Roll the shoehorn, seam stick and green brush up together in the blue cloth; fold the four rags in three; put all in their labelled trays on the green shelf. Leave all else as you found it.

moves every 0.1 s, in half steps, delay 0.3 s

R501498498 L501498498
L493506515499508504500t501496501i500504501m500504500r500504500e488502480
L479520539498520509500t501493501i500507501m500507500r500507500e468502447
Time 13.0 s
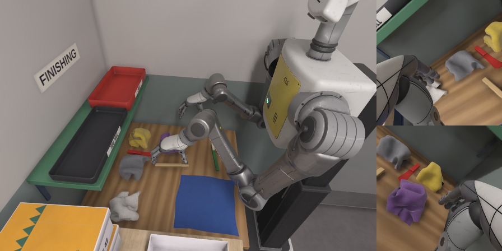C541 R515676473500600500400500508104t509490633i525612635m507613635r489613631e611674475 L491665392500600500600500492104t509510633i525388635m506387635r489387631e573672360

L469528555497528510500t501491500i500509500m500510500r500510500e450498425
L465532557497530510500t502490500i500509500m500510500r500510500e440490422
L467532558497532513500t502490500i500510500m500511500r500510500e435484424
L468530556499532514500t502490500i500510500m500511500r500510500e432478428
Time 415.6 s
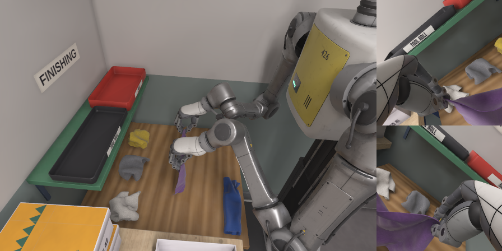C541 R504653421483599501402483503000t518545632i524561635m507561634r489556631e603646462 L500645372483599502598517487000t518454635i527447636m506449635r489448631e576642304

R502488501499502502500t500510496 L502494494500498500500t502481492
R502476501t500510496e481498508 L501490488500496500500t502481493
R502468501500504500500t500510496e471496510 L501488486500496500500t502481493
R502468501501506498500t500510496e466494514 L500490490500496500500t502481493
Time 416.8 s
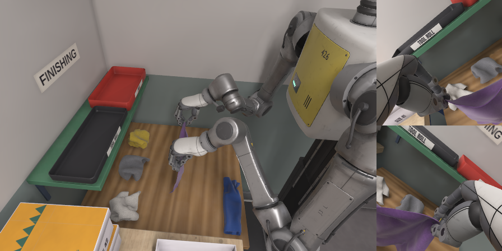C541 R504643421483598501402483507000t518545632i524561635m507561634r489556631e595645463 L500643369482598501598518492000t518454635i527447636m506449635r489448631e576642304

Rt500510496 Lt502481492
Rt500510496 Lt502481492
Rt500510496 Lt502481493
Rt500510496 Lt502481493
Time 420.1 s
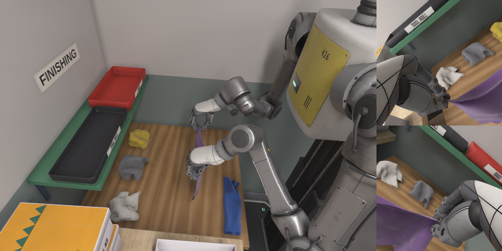C541 R521648419494600500401494508000t518545632i524561635m506560634r489556631e607647461 L517648364494600500599506492000t518454635i527446636m506449635r489448631e589643300

R538510497499500494500t500510496 L538510497499500494500t502481493
R537510499499500494500t500510496 L535510497499500494500t502481492
R532508498499500494500t500510496 L532510498t502481492
R521504499t500510496 L521506499500500497500t502481493
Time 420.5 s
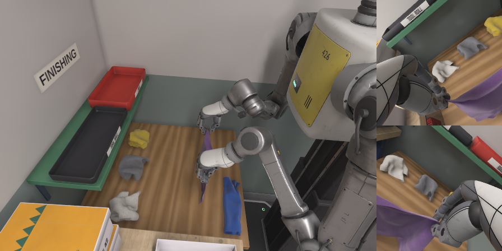C541 R530651419497600500400497508000t518545632i524561635m506560634r489556631e614646462 L526651363498600500600502492000t518454635i527446636m506449635r489448631e595643298

Rt500510496 Lt502481493
Rt500510496 Lt502481493
Rt500510496 Lt502481492
Rt500510496 Lt502481492
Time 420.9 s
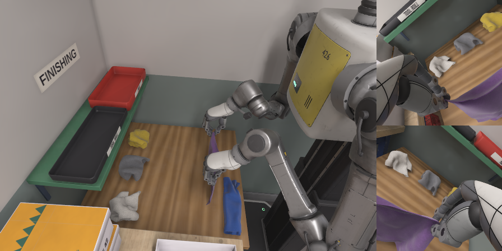C541 R535653418500600500400500508000t518545632i524561635m506560634r489556631e620646462 L531653363500600500600500492000t518454635i527446636m506449635r489448631e601643297

Rt500510496 Lt502481493
Rt500510496 Lt502481493
Rt500510496 Lt502481493
Rt500510496 Lt502481492
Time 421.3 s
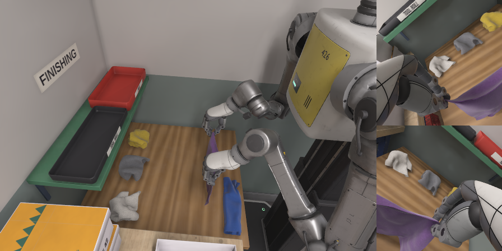C541 R535653418500600500400500508000t518545632i524561635m506560634r489556631e620646462 L530653363500600500600500492000t518454635i527446636m506449635r489448631e600643298

Rt500510496 Lt502481492
Rt500510496 L503498500t502481493
Rt500510496 Lt502481493
Rt500510496 Lt502481493
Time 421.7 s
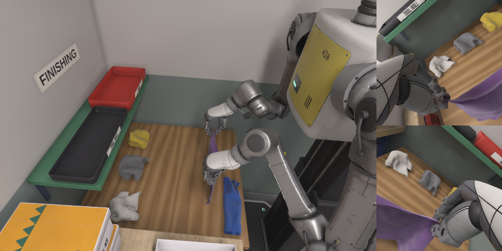C541 R535653418500600500400500508000t518545632i524560635m506560634r489556631e620646462 L531653363500600500600500492000t518454635i527446636m506449635r489448631e600643298

Rt500510496 Lt502481492
Rt500510496 Lt502481492
Rt500510496 Lt502481493
Rt500510496 Lt502481493
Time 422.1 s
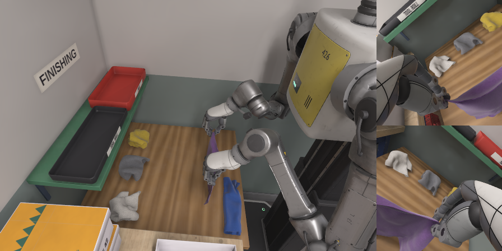C541 R535653418500600500400500508000t518545632i524560635m506560634r489556631e620646462 L531653362500600500600500492000t518454635i527446636m506449635r489448631e600643298

Rt500510496 Lt502481493
Rt500510496 Lt502481492
Rt500510496 Lt502481492
Rt500510496 Lt502481493
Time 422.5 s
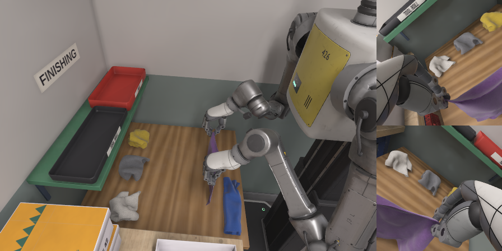C541 R535653418500600500400500508000t518545632i524560635m506560634r489556631e620646462 L531653362500600500600500492000t518454635i527446636m506449635r489448631e600643298

Rt500510496 Lt502481493
Rt500510496 Lt502481493
Rt500510496 Lt502481492
Rt500510496 Lt502481492
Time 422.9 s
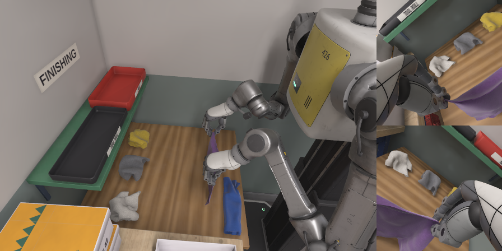C541 R535653418500600500400500508000t518545632i524560635m506560634r489556631e620646462 L531653362500600500600500492000t518454635i527446636m506449635r489448631e600643298

R502500497493502499500t500510496 L501500496507498498500t502481493
R501500493486504499500t500510496 L501500488514496496500t502481493
R502502491484504498500t500510496 L501502486517496495500t502481493
R502504491482504496500t500510496 L501504486517496495500t502481492
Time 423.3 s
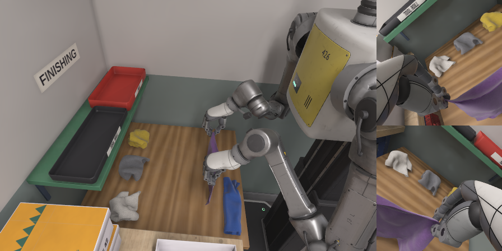C541 R535653418500600500400500508000t518545632i524560635m506560634r489556631e620646462 L531653362500600500600500492000t518454635i527446636m506449635r489448631e600643298

R501504493481504498500t500510496 L500506487517496495500t502481492
R501506496481504498500t500510496 L501506488519496495500t502481492
R501508498481504498500t500510496 L502506491518496496500t502481493e523488477
R501508498483504499500t500510496 L501508493517494495500t502481493
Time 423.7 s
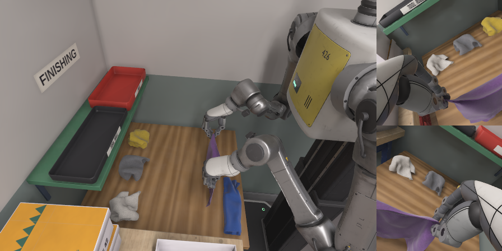C541 R535653416502599489401503510000t518545632i524560634m506560634r489556631e622646461 L530653360504599511600497494000t518454635i527446636m506449635r489448631e605642294

R500510500488504499500t500510496 L498512496t502481493
R497514500t500510496 L496514499t502481492
R493520502t500510496 L493518502502500501500t502481492
R488524503t500510496 L489522501t502481492
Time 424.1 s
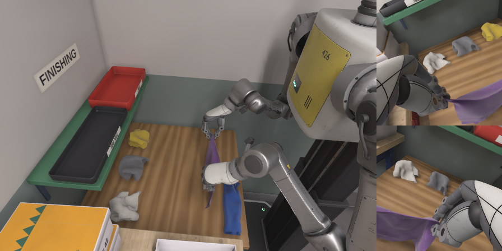C541 R534655415503597475401507513000t518545632i524560635m506560634r489556631e626645460 L530655359507597525600493497000t518454635i527446636m506449635r489448631e610640290

R485526503t500510496e496498512 L486526502t502481493
R483526502t500510496 L483526502t502481493
R482526504t500510496 L480526502t502481493
R480526502t500510496 L480526502500500500500t502481492
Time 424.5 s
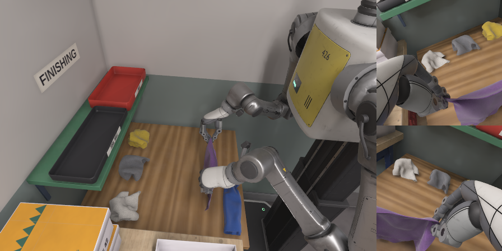C541 R532660415504596474401508513000t518545632i524560634m506560634r489556631e627645461 L528660359507596525600493497000t518454635i527447636m506449635r489448631e611640289

R479524501t500510496 L479526501t502481492
R476526501500500500500t500510496 L478526503500500500500t502481492
R475526503t500510496 L475526503500500500500t502481493
R473526505500500500500t500510496 L472526503t502481493
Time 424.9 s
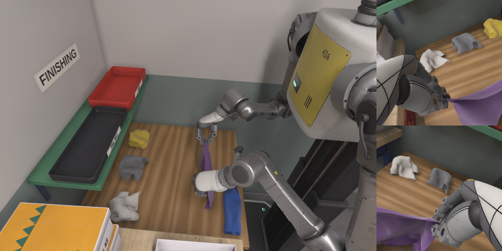C541 R528666415504596474401508513000t518545632i524560634m506560634r489556631e625645462 L524665359508596525600493497000t518454635i527446636m506449635r489448631e609640290

R469528504t500510496 L469526504500500500500t502481493
R466528504500500500500t500510496 L468528502t502481492
R465528503t500510496 L465528503500500500500t502481492
R463530504500500500500t500510496 L462530503t502481492
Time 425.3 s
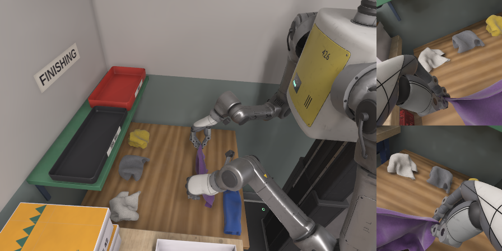C541 R522672416505596474401508513000t518545632i524560634m506560634r489556631e621646463 L518671360508596525600492497000t518454635i527446636m506450635r489448631e605640291

R461530505t500510496 L459530503498500499500t502481493
R458530505500500500500t500510496 L459530503t502481493e461502505
R456532504t500510496 L456530504500500500500t502481493
R453532504500500500500t500510496 L453532504t502481492
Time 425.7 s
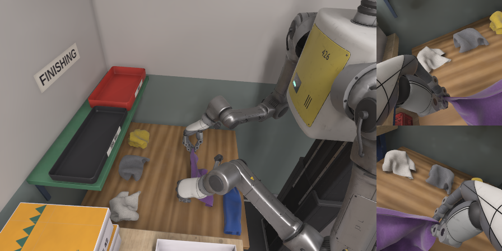C541 R514678416505596474401509513000t518545632i524560634m506560634r489556631e615646463 L509678361509596525600491497000t518454635i527447636m506450635r489448631e599641293

R453532504t500510496 L452532506500500500500t502481492
R453530504500500500500t500510496e453496504 L453530504500500500500t502481492
R469520504t500510496e468496505 L470520502t502481493
Rt500510496e486498502 Lt502481493
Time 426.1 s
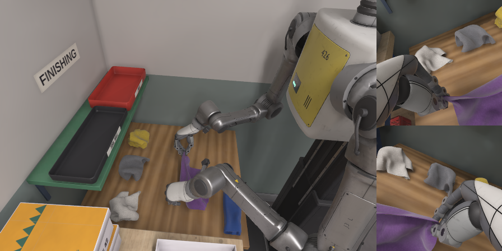C541 R504685417506596474401510513000t518545632i524560634m506560634r489556631e607647462 L500685361510596525599490497000t518454635i527446636m506450635r489448631e591642294

Rt500510496 Lt502481493
Rt500510496 Lt502481492
Rt500510496 Lt502481492
Rt500510496 Lt502481492
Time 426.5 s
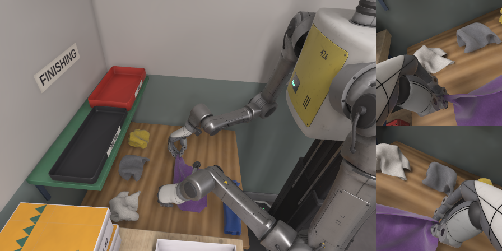C541 R498689418507596474401510512000t518545632i524560634m506560634r489556631e601646463 L494689362511596525599490497000t518454635i527446636m506450635r489448631e586642296

Rt500510496 L499500502t502481493
R502500501t500510496 L499500502t502481493
Rt500510496 Lt502481493
Rt500510496 Lt502481492
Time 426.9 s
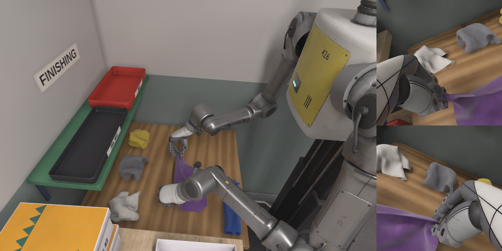C541 R498689417506596474401510513000t518545632i524560634m506560634r489556631e601646463 L494689362510596525599490497000t518454635i527447636m506450635r489448631e586642296

Rt500510496 Lt502481492
Rt500510496 Lt502481492
R497490500t500510496 L496490502t502481493
R487472500500498503500t500510496 L488474503498500503500t502481493
R479458501503498505500t500510496 L480458502498502506500t502481493
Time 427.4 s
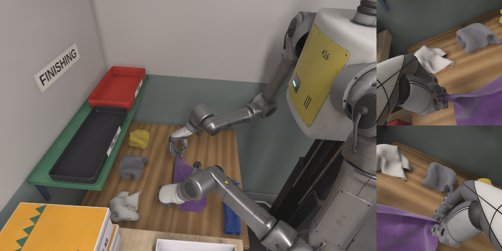C541 R499689418506596474401510513000t518545632i524560634m506560634r489556631e601646463 L494689362510596525599490497000t518454635i527447636m506450635r489448631e586642297

R478454503505500507500t500510496 L478454503498502506500t502481492
R479452501505500507500t500510496 L480452502498500506500t502481492
R483452502503498505500t500510496 L482452504497500508500t502481492
R484454500503498505500t500510496 L485454503497502508500t502481493
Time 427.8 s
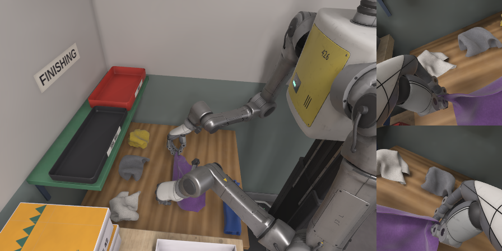C541 R496684418505597475401508512000t518545632i524560634m506560634r489556631e599646463 L491685362509597524600492496000t518454635i527446636m506450635r489448631e584641297

R486454502503500505500t500510496 L486456502497502508500t502481493
R489454501503500505500t500510496 L489452501498500506500t502481493
R489450501502500507500t500510496 L489450501498500506500t502481492
R490448500502500507500t500510496 L490448503501500506500t502481492e475492496
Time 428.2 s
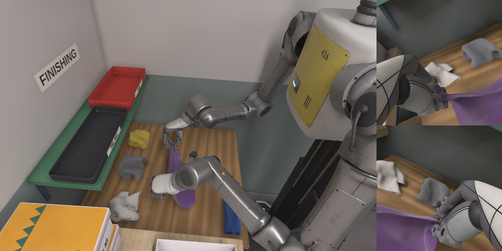C541 R492676418501597477401504511000t518545632i524560634m506560634r489556631e594645463 L487676363505597522600496496000t518454635i527447636m506450635r489448631e579641297

R492446501501500506500t500510496 L492446501501498506500t502481492e477492494
R492448501501502506500t500510496 L492446501501498506500t502481493
R494450501501502506500t500510496 L493450502501498506500t502481493
R496458499501500506500t500510496 L496458502501500506500t502481493
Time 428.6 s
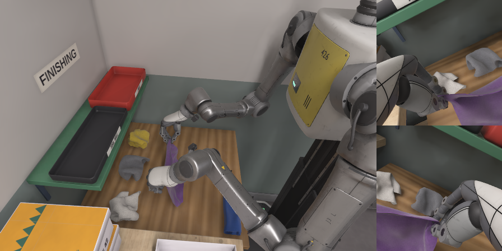C541 R489666418497598479401499512000t518545632i524560634m506560634r489556631e590645463 L484666363500598521600501496000t518454635i527446636m506450635r489448631e575640296

R499470502501500506500t500510496 L499468502501500506500t502481492
R499480502501502506500t500510496 L500482500499498504500t502481492
Rt500510496 L502492501t502481492
Rt500510496 Lt502481493
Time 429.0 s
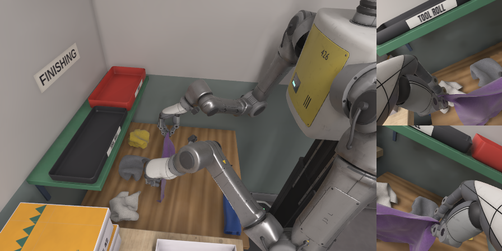C541 R487655418492598480401495512000t518545632i524560634m506560634r489556631e587644462 L482655363495598522600505497000t518454635i527446636m506450635r489448631e572639296

Rt500510496 Lt502481493
Rt500510496 Lt502481493
Rt500510496 Lt502481492
Rt500510496 Lt502481492
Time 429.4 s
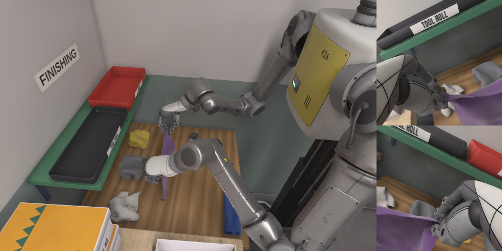C541 R486653419490598481401492513000t518545632i524560635m506560634r489556631e587644462 L482653363493598521600507498000t518454635i527447636m506450635r489448631e572639297

Rt500510496 Lt502481492
Rt500510496 Lt502481493
Rt500510496 Lt502481493
Rt500510496 Lt502481493
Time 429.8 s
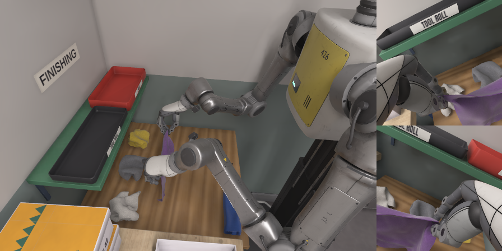C541 R486653418490598481401492513000t518545632i524560635m506560634r489556631e587644462 L482653363493598521600507498000t518454635i527446636m506450635r489448631e571639297

Rt500510496 Lt502481492
Rt500510496 Lt502481492
Rt500510496 L503496500t502481492
Rt500510496 Lt502481493
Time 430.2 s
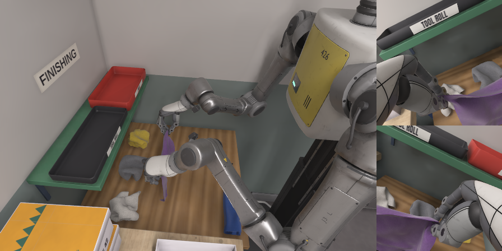C541 R486653418490598481401492513000t518545632i524560635m506560634r489556631e587644462 L482653363493598521600507498000t518454635i527446636m506450635r489448631e572639297

Rt500510496 Lt502481493
Rt500510496 Lt502481493
Rt500510496 Lt502481492
Rt500510496 Lt502481492
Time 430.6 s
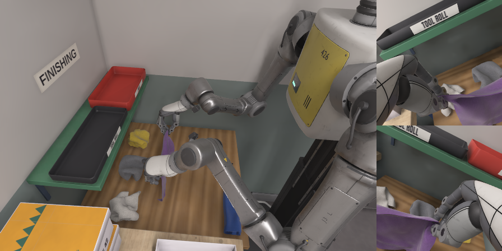C541 R486653418490598481401492513000t518545632i524560635m506560634r489556631e587644462 L482653363493598521600507498000t518454635i527447636m506450635r489448631e572638297

Rt500510496 Lt502481492
Rt500510496 Lt502481493
Rt500510496 Lt502481493
Rt500510496 Lt502481493
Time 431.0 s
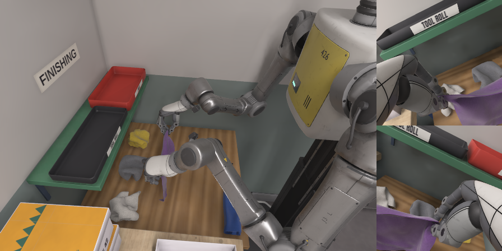C541 R486653418490598481401492513000t518545632i524560634m506560634r489556631e587644462 L482653363493598521600507498000t518454635i527447636m506450635r489448631e571638297

Rt500510496 Lt502481492
Rt500510496 Lt502481492
Rt500510496 Lt502481492
Rt500510496 Lt502481493
